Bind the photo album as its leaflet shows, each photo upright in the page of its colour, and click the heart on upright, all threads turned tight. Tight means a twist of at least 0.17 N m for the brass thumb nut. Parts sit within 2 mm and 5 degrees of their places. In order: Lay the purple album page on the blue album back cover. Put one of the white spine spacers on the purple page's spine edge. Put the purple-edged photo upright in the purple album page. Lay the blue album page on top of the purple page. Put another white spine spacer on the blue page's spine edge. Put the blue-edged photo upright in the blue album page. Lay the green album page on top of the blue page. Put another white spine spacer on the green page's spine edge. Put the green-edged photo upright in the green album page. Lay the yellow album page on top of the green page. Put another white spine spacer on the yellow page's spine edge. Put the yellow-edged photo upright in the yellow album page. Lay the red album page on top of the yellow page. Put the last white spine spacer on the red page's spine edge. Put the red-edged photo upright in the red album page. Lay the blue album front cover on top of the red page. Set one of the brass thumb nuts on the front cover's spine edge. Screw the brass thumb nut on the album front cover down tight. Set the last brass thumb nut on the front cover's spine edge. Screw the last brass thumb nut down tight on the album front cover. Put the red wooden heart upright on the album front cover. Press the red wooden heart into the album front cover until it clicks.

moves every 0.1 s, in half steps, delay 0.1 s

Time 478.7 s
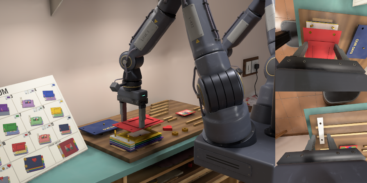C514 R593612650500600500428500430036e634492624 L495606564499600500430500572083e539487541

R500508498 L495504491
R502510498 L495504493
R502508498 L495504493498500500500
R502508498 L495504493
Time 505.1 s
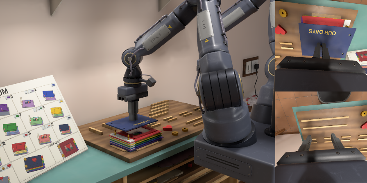C514 R576592639500600500429500430063e634487616 L496606573499600499428499431004e557498562

hold
L503500495
hold
hold
L500502498
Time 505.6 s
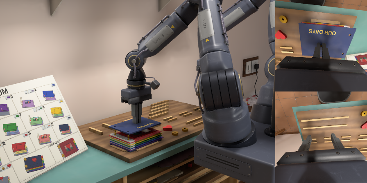C514 R576592639500600500429500430063e634487616 L499607570499600499428499431004e557497561

L502506498
L502508498500498500500
L502508498
L500508498
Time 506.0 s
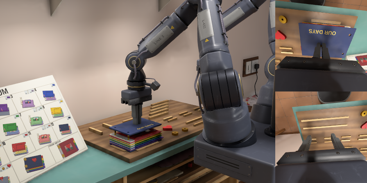C514 R576592639500600500429500430063e634487616 L499608570499600499428499431004e557497562

L500508498
L502510498
L502508498
L500508498
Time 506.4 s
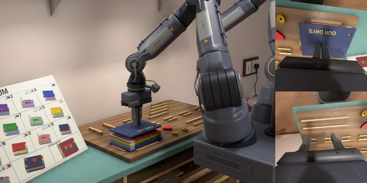C514 R576592639500600500429500430063e634487616 L499610570499600499428499430004e556498563

L500508498
L500508498
L502508498
L502506498
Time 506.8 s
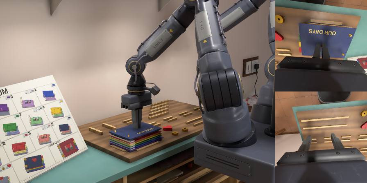C514 R576592639500600500429500430063e634487616 L499612570499600499428499430004e554499563

hold
hold
L500500498500500500511
hold
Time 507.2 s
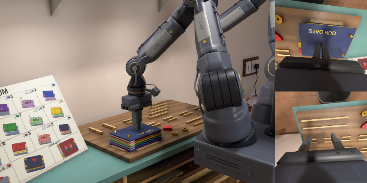C514 R576592639500600500429500430063e634487616 L499613570500600499428499430004e554499564

hold
hold
hold
L504486499e510500501
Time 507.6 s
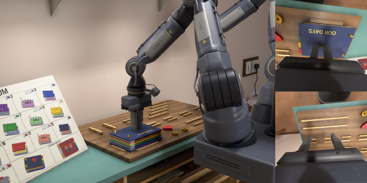C514 R576592639500600500429500430063e634487616 L499613570500600499428499430015e554499564

L506468501500500500524e523492493
L524456511e542484484
L550456523e564484481
L578466538e582490483
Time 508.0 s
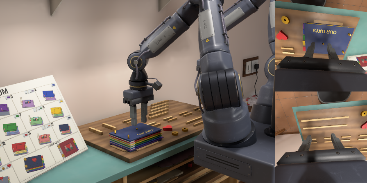C514 R576592639500600500429500430063e634487616 L502607572500600499428499430039e559497562

L597486547e589502490
L608500552e590510492
L608506552502502498500e587514490
L608506554
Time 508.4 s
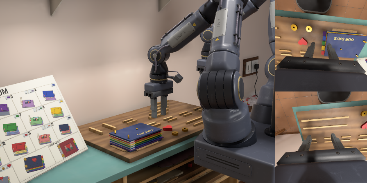C514 R576592639500600500429500430063e634487616 L522604582499600499428499430039e577497559

L606508550
L587518543
L565534531
L537540517e523526517
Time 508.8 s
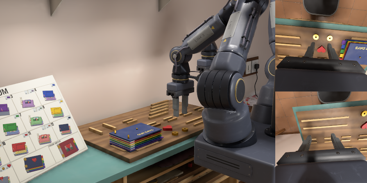C514 R576592639500600500429500430063e634487616 L543607592500600500428500431039e592501556

L517534506e509522519
L506524499e500512514
L500510498e497502506
Le498500502
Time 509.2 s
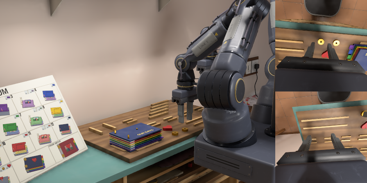C514 R576592639500600500429500430063e634487616 L546614594500600500428500431039e595505559

hold
hold
L500510498
L500526498
L500536500
